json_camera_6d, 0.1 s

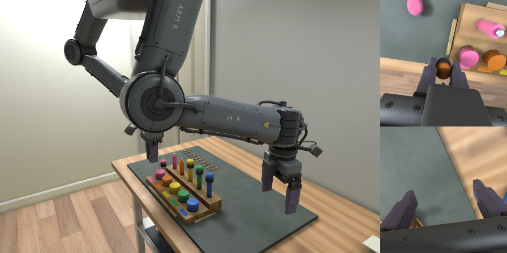R 236 190 679, 3 94 33, 29 31 -91, 94. L -146 120 976, 1 95 32, 53 27 -81, 26. Base. Camera 527, -1 -95 -32
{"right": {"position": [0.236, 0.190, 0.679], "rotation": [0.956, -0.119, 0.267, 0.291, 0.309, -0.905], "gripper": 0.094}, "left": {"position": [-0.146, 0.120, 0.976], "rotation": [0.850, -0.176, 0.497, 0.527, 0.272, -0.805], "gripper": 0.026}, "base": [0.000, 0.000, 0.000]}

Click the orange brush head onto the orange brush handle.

{"right": {"position": [0.236, 0.190, 0.679], "rotation": [0.956, -0.119, 0.267, 0.292, 0.309, -0.905], "gripper": 0.094}, "left": {"position": [-0.107, 0.101, 0.951], "rotation": [0.850, -0.176, 0.497, 0.527, 0.272, -0.805], "gripper": 0.001}, "base": [0.000, 0.000, 0.000]}
